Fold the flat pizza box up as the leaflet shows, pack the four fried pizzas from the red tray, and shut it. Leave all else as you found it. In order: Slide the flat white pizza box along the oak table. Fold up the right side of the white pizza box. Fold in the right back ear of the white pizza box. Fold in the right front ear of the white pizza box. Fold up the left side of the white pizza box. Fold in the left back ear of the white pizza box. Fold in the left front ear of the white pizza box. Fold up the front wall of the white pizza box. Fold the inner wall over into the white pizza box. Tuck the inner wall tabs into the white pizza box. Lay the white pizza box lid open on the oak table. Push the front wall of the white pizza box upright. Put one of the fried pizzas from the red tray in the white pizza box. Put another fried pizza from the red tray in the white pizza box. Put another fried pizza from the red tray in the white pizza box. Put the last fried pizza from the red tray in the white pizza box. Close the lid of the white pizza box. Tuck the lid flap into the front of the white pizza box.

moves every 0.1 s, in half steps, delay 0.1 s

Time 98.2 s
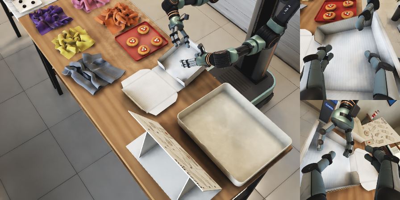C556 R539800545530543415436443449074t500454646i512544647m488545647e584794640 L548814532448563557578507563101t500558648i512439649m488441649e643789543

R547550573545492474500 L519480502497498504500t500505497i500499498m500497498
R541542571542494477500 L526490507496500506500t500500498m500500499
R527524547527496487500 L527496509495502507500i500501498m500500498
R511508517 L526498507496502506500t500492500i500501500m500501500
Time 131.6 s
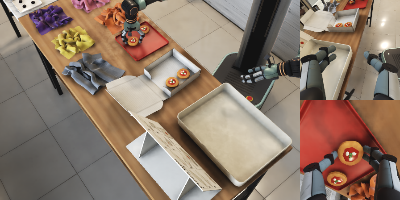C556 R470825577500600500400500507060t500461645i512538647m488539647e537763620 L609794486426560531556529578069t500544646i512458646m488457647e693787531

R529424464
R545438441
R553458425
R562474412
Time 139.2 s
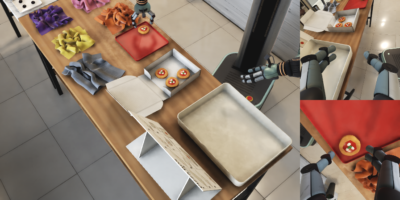C556 R484817603500600500402500481077t500453646i512546647m488546647e538762662 L609794486426560531556529578069t500544646i512458646m488457647e692787531

hold
hold
hold
R505508497500514500500
R506518495500530500500
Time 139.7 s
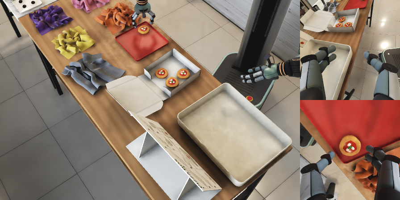C556 R484818603500600500402500483077t500453646i512546647m488546647e539763661 L609794486426560531556529578069t500544646i512458646m488457647e692787531

R506522495500536500500
R505524497499530503500
R504528498499518503500
R503530501500506500500
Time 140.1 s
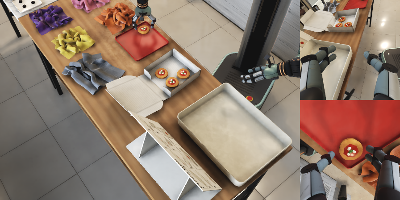C556 R485823602500600500400500504077t500453646i512546647m488546647e540765660 L609794486426560531556529578069t500544646i512458646m488457647e692787531

R503520501
hold
hold
hold
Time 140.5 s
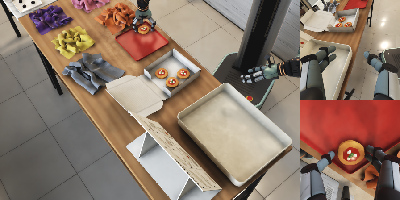C556 R485827602500600500400500507077t500453646i512546647m488546647e542767658 L609794486426560531556529578069t500544646i512458646m488457647e692787531

Rt500504500i500497500m500497500
Rt500506500i500495500m500495500
hold
Rt500504500i500496500m500495500
Rt500505500i500494500m500494500
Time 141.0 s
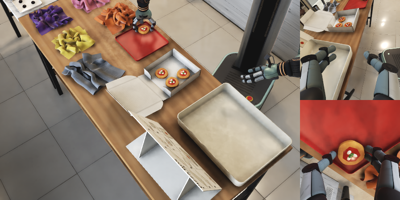C556 R485827602499600500400499507069t500458646i512543647m488543647e542767659 L609794486426560531556529578069t500544646i512458646m488457647e692787531

Rt500505500m500494500
Rt500505500i500495500m500494500
Rt500505499i500495500m500494500
Rt500506499
hold
Ri500495500m500494500
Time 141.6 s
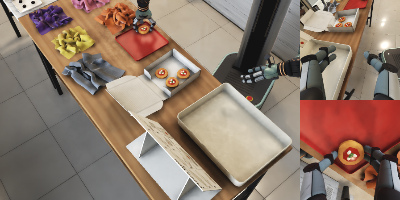C556 R485827602499600500400499507062t500461645i512540647m488540647e542767659 L609794486426560531556529578069t500544646i512458646m488457647e692787531

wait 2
R503496501
R503484501
R504466498
R511446486t500506499i500495499m500495499
R522434467498500501500
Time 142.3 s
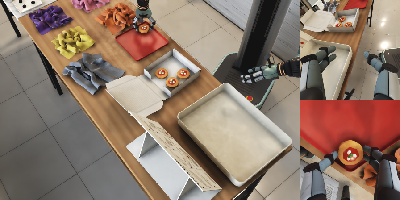C556 R485824602500600500400500507061t500461645i512539647m488539647e541766659 L609794486426560531556529578069t500544646i512458646m488457647e692787531

R534438446496500500500
R544450430496500500500
R551466417496500500500
R555478411496500500500
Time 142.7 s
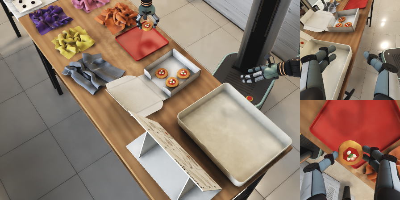C556 R492812591500600498400500507059t500462645i512537646m488538646e540767654 L609794486426560531556529578069t500544646i512458646m488457647e692787531

R556488409494500501500
R557494408494500501500
R557498408494500501500
R557498410494500501500
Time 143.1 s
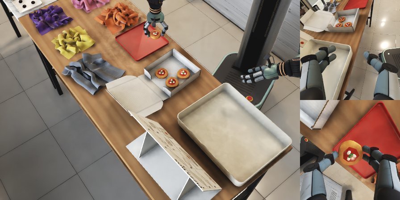C556 R503809570499600494400500507058t500462645i512537646m488537646e547777636 L609794486426560531556529578069t500544646i512458646m488457647e692787531

R556498409t500506500i500496500m500495500
R556502409496500500500
R555508411494500501500
R553514417494500501500
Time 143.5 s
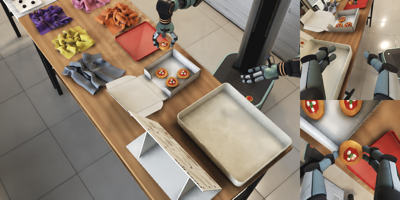C556 R515809550499599490400500507057t500463645i512537646m488537646e558782616 L609794486426560531556529578069t500544646i512458646m488457647e692787531

R542518435494500501500
R527522456
R515518475
R509510487
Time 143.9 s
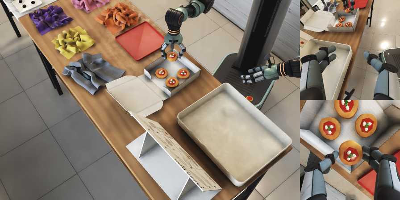C556 R524814535499599487400500507057t500463645i512537646m488537647e567783604 L609794486426560531556529578069t500544646i512458646m488457647e693787531

R506504495
hold
hold
hold
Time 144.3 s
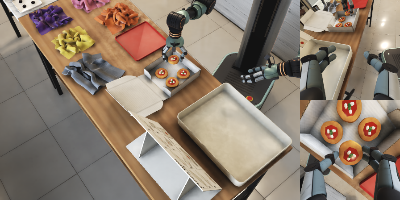C556 R525816533499599486400500507056t500463645i512537646m488537647e569783603 L609794486426560531556529578069t500544646i512458646m488457647e693787531

hold
hold
R499498503
R497498504
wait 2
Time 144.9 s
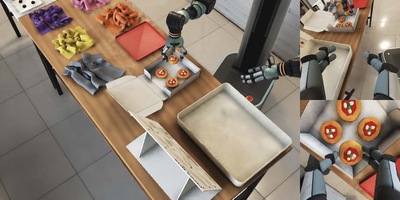C556 R525816533499599486400500507056t500464645i512537646m488537647e569783603 L609794486426560531556529578069t500544646i512458646m488457647e693787531

hold
R501522502t500506499i500495499m500495499
R501546502
R503548501
R501536502t500504500i500497500m500496500
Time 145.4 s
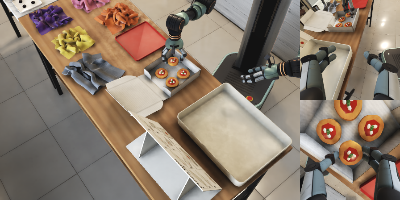C556 R525821533499599486400500507055t500464645i512536646m488536646e569784604 L609794486426560531556529578069t500544646i512458646m488457647e693787531

R501524502t500501500i500499500m500499500
R501510502t500499500i500501500m500501500
R501502502t500498500i500502500m500502500
Rt500498500i500503500m500503500
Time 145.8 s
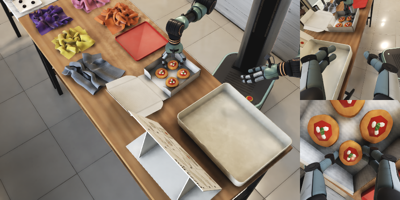C556 R525827533499599486400500507057t500462646i512537646m488537646e570785605 L609794486426560531556529578069t500544646i512458646m488457647e693787531

hold
Rt500497500i500504500m500505500
Rt500497500m500506500
Rm500506500
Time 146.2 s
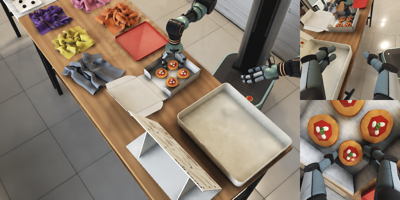C556 R525827533499599486400500507062t500460646i512539646m488538646e570785605 L609794486426560531556529578069t500544646i512458646m488457647e693787531

hold
Rt500497500i500503500m500507501
hold
Rm500506501
hold
R500498500
R501486502m500503500
